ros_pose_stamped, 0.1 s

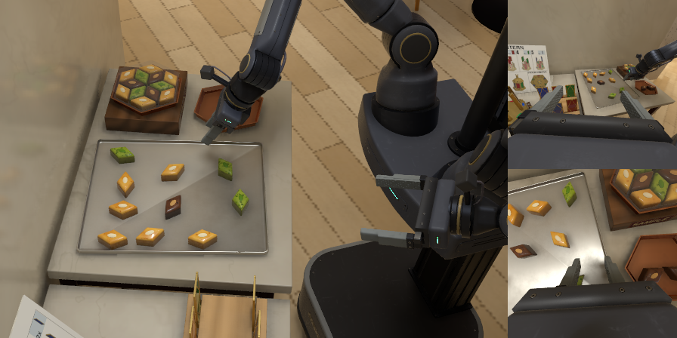R 529 -205 82, 42 -20 -88, -42 -91 1, 45. L 367 257 305, 76 -57 -29, -59 -80 2, 110. Base. Camera 806 818 1104, -25 -63 -73, -95 30 6
right_pose: {position: {x: 0.5286, y: -0.2052, z: 0.0823}, orientation: {x: 0.947, y: -0.210, z: 0.236, w: 0.056}}
right_gripper: {position: 0.0448}
left_pose: {position: {x: 0.3674, y: 0.2573, z: 0.3045}, orientation: {x: 0.766, y: -0.246, z: 0.562, w: 0.194}}
left_gripper: {position: 0.1100}
base: {forward: 0.0000, left: 0.0000, turn_left: 0.000}

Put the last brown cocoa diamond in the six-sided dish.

right_pose: {position: {x: 0.5585, y: -0.1688, z: 0.0817}, orientation: {x: 0.960, y: -0.130, z: 0.246, w: 0.034}}
left_pose: {position: {x: 0.3675, y: 0.2574, z: 0.3045}, orientation: {x: 0.765, y: -0.246, z: 0.562, w: 0.194}}
